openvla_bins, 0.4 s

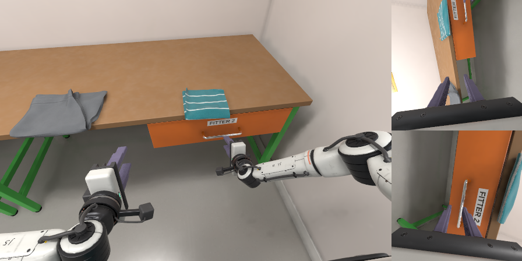R 140 56 822, -13 -35 93, -7 -93 -36, 33. L -204 81 518, -13 -39 91, 6 91 40, 45. Base. Head -9 49. Camera 1328, 0 -66 -75

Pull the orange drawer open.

127 118 136 128 128 128 66 128 128 129 128 128 128 89 128 128 128 128 128
